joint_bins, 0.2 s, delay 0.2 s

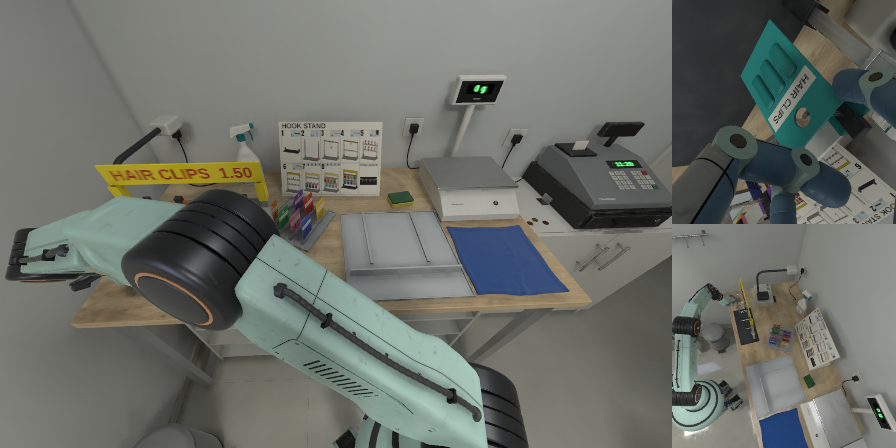R joints -42 44 66 -41 60 89, 584 352 169, 48 -26 -84, 74 -40 54, 59, tips 0 29 102, 36 20 147, -36 20 147. Torso joints 303. Base. Camera 40 167 678, 60 -37 -71, -52 -85 0

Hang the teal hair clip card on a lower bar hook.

133 132 121 129 127 122 78 128 128 128 128 128 128 128 128 128 128 128 128 128
